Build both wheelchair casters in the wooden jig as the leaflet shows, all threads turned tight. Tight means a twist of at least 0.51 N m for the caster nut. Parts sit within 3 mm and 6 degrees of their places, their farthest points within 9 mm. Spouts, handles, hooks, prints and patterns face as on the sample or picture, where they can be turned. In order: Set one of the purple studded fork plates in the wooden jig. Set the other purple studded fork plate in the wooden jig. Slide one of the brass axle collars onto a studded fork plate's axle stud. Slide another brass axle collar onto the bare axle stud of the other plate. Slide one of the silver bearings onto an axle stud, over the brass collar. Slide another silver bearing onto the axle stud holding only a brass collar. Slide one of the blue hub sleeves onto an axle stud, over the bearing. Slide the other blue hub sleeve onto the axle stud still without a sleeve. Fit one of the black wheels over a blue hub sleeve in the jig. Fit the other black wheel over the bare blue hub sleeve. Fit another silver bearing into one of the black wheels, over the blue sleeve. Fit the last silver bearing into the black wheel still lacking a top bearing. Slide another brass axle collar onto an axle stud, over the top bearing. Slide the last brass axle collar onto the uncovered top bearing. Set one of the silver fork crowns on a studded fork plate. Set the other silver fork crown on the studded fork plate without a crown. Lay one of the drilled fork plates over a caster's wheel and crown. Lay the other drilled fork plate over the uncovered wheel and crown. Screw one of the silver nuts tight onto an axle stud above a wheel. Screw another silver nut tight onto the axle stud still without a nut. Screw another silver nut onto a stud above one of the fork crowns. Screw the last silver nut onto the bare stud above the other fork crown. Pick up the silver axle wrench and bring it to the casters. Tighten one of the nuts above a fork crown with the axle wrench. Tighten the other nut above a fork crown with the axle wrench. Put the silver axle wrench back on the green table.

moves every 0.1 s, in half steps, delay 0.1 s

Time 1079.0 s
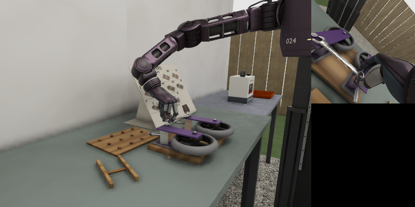C512 R515552427503600498585497448012t514526604i521551605m505550604r491536547l482535542e538476471

R499498492
hold
hold
Rt502512497
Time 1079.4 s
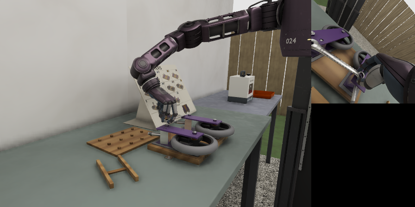C512 R514552426503600498585497448012t511526604i521550605m505550604r491536547l482535542e538477469

hold
hold
R504498498505506506500
R504498498507512511500
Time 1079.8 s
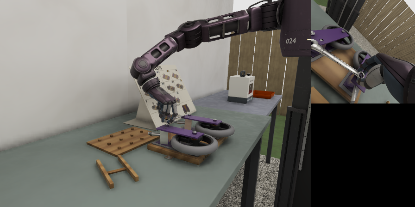C512 R514552426503600499585497448012t511526604i521550605m505550604r491536547l482535542e538476470

R504498500509514513500
R504498500507516511500
R506498495505516506500
R506498497502516502500t503512497
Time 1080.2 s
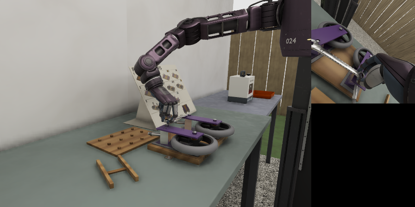C512 R514552426495600504580506440012t511526604i521550605m505550604r491536547l482535542e538473474

R508498497500516500500
R508498497500514500500
R506498497
hold
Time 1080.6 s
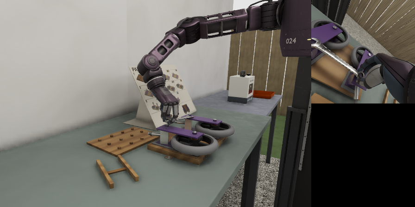C512 R515552425495600505573507432012t512526604i521550605m505550604r491536547l482535542e538472476

R504498498
hold
hold
R510498497496498498500
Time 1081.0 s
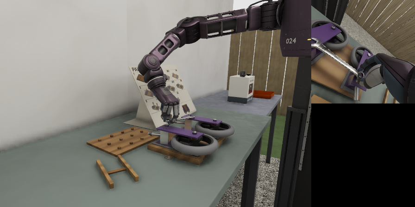C512 R515552425495600506572507431012t513526604i521551605m505550604r491536547l482535542e538472477

R519498492494496497500
R531500487491492493500
R539500484491490491500
R543500484493490491500
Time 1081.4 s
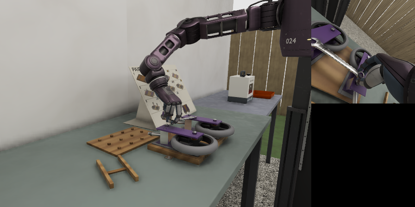C512 R520552423499600501575501434012t513526604i521551605m505550604r491536547l482535542e538473478

R545500482495490494500
R541500484498492498500
R533498487500494500500
R521498492500496500500
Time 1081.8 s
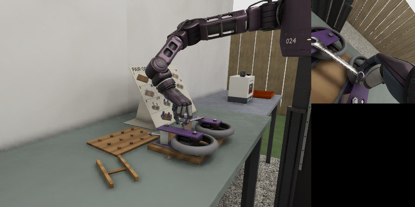C512 R527552420502600498579497439012t513526604i521551605m505550604r491536547l482535542e538474478

hold
hold
Rt503512496i497492497m500496499
hold
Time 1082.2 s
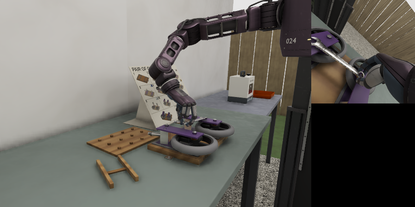C512 R529552419502600498580497440012t513526604i521551605m505550604r491536547l482535542e538474478

R504500502
R509500507502500502500
R514502517504500504500
R520506524t500513496m500495498e502488520
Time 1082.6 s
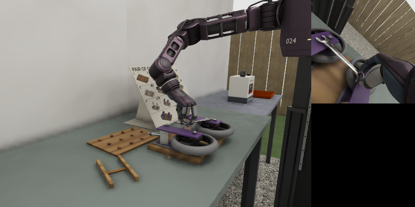C512 R530553421501600499580498440013t514525604i519551605m505550605r491536547l482535542e538473480

R525510530502500502500
R527512534
R525510530t500514496i499491497
R520508524m500494498
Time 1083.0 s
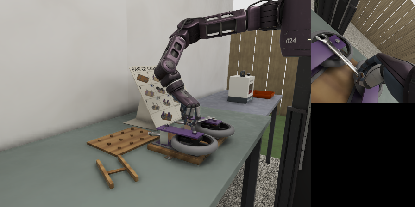C512 R534554426500600500580500440013t514525604i519551605m505550605r491536547l482535542e539472484

R516506517t500515496
R513504511
R509502507t500515495i498491497m500493497
hold
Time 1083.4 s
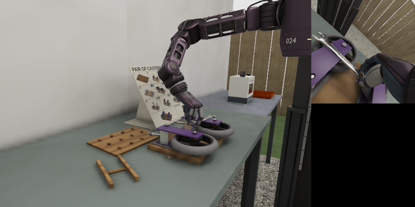C512 R537556430500600500580500440012t513526604i520551605m505551605r491536547l482535542e540472488

Rt501516495i498490497
R502500500
Ri498490496m500492496
Rt501513496i498492497m500494497
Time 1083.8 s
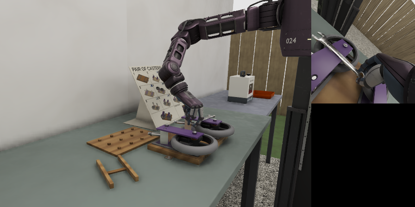C512 R538556431500600500580500440012t513526604i520551605m505551605r491536547l482535542e541472489

Rt500504499i499498499m500498499
Rt500499500i500502500m500501500
Rt500497500i500503500m500503500
Rt500495500i500505500m500505500
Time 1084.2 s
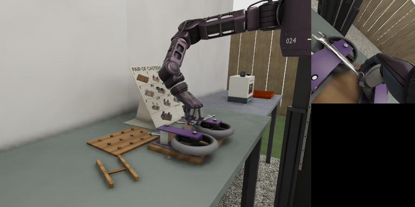C512 R538556431500600500580500440014t513524605i520551605m505551605r491536547l482535542e541472489

Rt500492500i500510500m500511500r500499504l500500502
Rt500495500i500508500m500508500r500499503l500499503
Ri500505500r500498506l501498505
Ri500501500m501500500r500500503l500499503
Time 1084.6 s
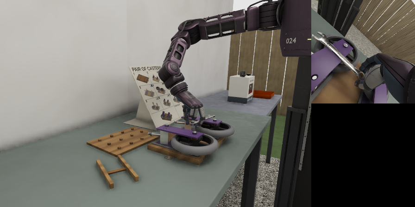C512 R538556431500600500580500440030t512518605i520560605m505561605r491535549l481534544e541472489

Rr500501503
Rr500500502l500500501
Rl501500501
R502496500l501500501
R502494500r500500501l501500501
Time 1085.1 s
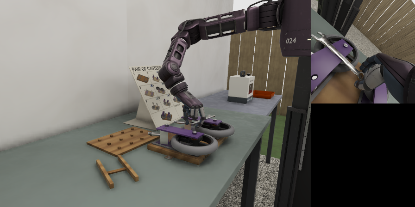C512 R538556431500600500580500440031t512517605i520561605m506561605r491535554l482533548e541472489

R502490498r500500501l500500501
R504482498l500500501
R504476500r500499501l500500501
R502470500
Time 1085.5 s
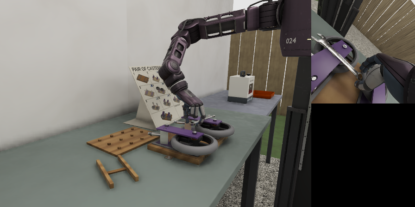C512 R538554431500600500580500440031t512517605i520561605m506561605r491535555l482533549e541471489

R502468500
R502478498
hold
hold
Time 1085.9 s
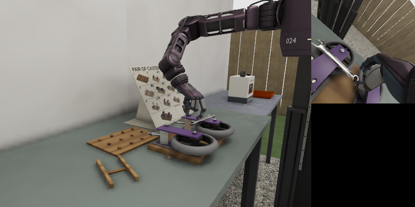C512 R538549431500600500580500440031t512517605i520561605m506561605r491534556l482533550e541468491

hold
R502502500
R502504500
R502510498e497502492
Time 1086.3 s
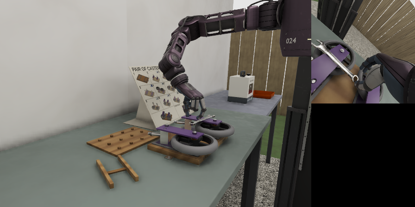C512 R538549431500600500580500440031t512517605i520561605m506561605r491534556l482533550e541468491

R500514498500498500500
R500516498
R500518500
R502518500500500502500
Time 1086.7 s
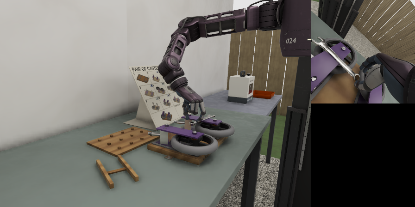C512 R537553431501600500581500441031t512517605i520561605m506561605r491534556l482533550e541470489

R502518500
R502516500
R500512498500498500500
hold
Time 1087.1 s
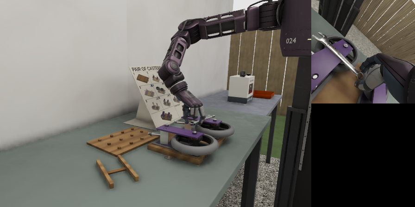C512 R537556431500600500581500441031t512517605i520561605m506561605r491534556l482533550e541472488

hold
hold
Rt500506500i500495500m500495500
hold
Rm500494500
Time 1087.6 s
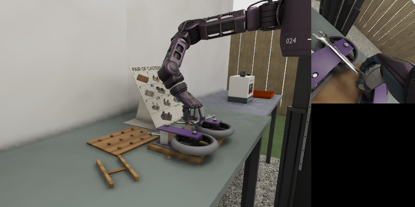C512 R537556431500600500581500441024t512521605i520558605m506557606r491534556l482533550e541473488

R502500500t500505500i500495500m500494500
Rt500504500m500494500
Rt500504500i500495500m500494500
Rt500500499i500495500m500499500
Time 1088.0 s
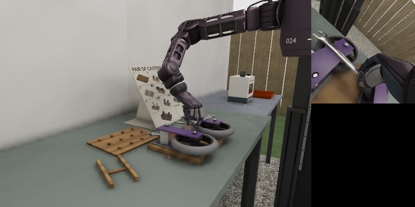C512 R537556431500600500581500441016t513524605i520553605m506552606r491534556l482533550e541473488

Rt500500499i500497500
Rt501509498i499498499m499495498r500500499
Rt502517496i499495498m499492497r500500497l501500498
Rt501514497i499497498m499494497
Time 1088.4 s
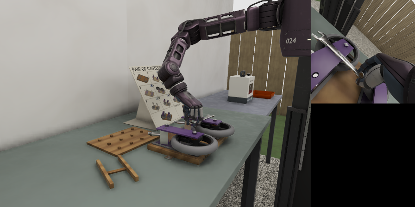C512 R537556431500600500581500441014t513524604i520552605m505551606r491534555l482533550e541473488

Rt501513496i499494498m500493497
Rt501513496i499492497r500500498l501500498
Rr500500498
Rr500500498l500500498
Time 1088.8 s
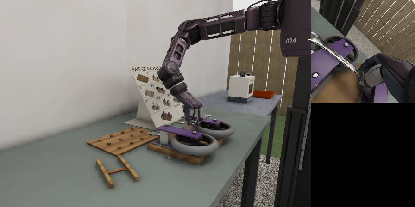C512 R537556431500600500581500441011t513527604i520553605m505549605r492534552l483533547e541473488

Rr500500498l500500498
hold
R502500498t501512496r500500498l500501498
R499500494
R497502492
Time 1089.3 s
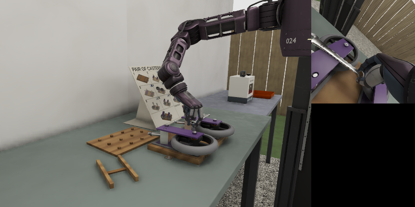C512 R537557431500600500581500441011t512527604i521553605m505549605r492533550l482534544e541473488

R495502488r500501499l500501499
R495500484
R492498483
R492496481
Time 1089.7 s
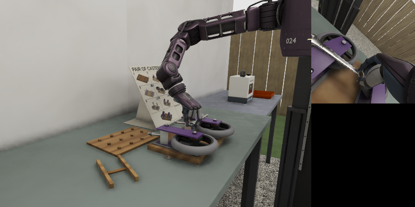C512 R535557428500600500581500441011t512527604i521553605m505549605r492534548l482535543e540474485

R490494479r500501499
R490490479
R488488479e494492480
R488486479
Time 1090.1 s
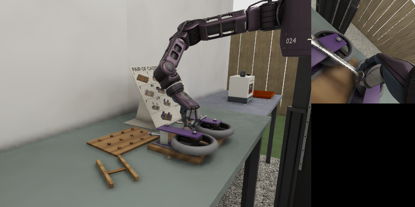C512 R533556424500600500581500441011t512527604i521553605m505549605r492535548l482535543e539474482

R488484477
R490486477
R492490479
R492492483
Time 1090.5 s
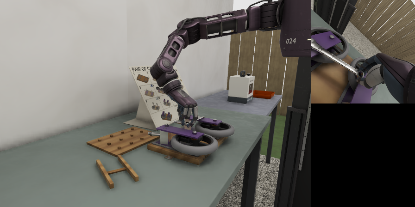C512 R530553420500600500581500442011t512527604i521553605m505549605r492535548l482535543e538473478

R495494488
hold
hold
hold
R496500504500502500500
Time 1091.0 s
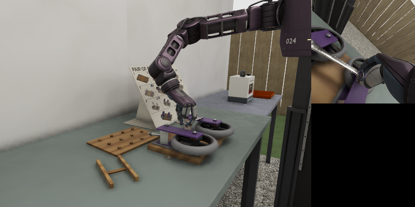C512 R529552418500600500581500441011t512527604i521553605m505549605r492535548l482535543e538473476

R489498507
R479498512498504498500
R473498514498506498500t503512496i498492497m500496498r500501499
R471500517
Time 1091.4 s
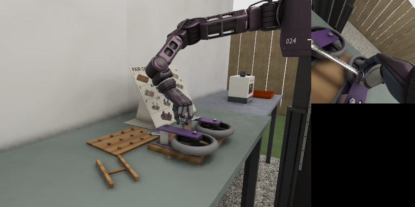C512 R525552420501600499580499440011t512527604i521553605m505549605r492535547l482535543e538474476

R473498514500502498500
R485498507500496498500
R494498505500492500500
R501500506500492500500
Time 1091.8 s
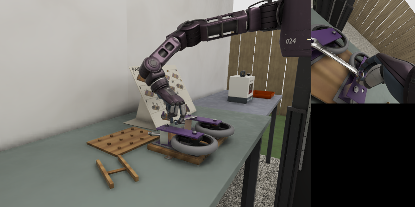C512 R521552422502600498580497440011t513527604i520553605m506549605r492536547l482535543e538475476

R503498506
R504498504500498500500
hold
hold
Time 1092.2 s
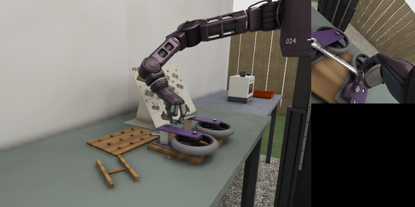C512 R521552423503600498582497443011t513527604i520553605m506549605r492536547l482535543e538476476

hold
R500498496
R499498492500498500500
R503500488500494500500t501512496m500497499
R505500486500492500500
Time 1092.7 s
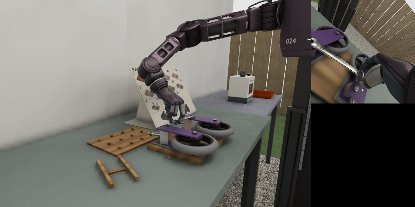C512 R521552422503600498583497444011t513527604i520553605m506549605r492536547l482535543e538476474

R505498491500492502500e497494486
R506498501
R507498507
R505500508
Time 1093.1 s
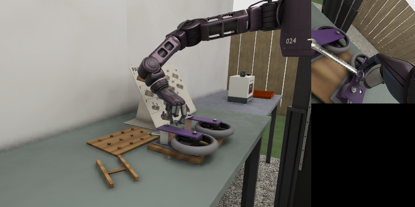C512 R521552422502600498585497447011t513527604i520553605m506549605r492536547l482535543e538475473

hold
R502498502
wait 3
R504500500
hold
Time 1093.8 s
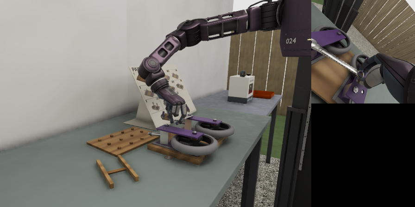C512 R521552423502600498585497447011t513527604i520553605m506549605r492536547l482535543e538475474

R504498502500500498500
R504498504
R505498506
R505498506
R505498506
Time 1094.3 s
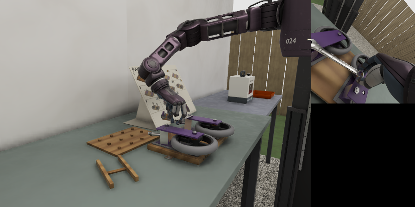C512 R522552424503600498585496447011t513527604i520553605m506549605r492536547l482535543e538475475

R505498508
R505498508
R503498506
Rt502514495i498491497m499495498
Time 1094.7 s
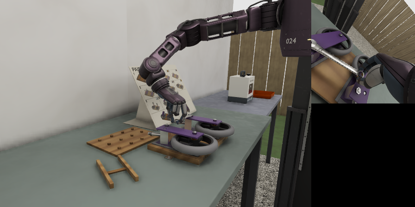C512 R522552425503600498585496447011t512527604i520553605m506549605r492536547l482535543e538475476

R504500504502500500500t502516495i498490497
Rt502517494i498489497m500494498
hold
Rt503517494i499488496m500493497
hold
R504500502
R504500498
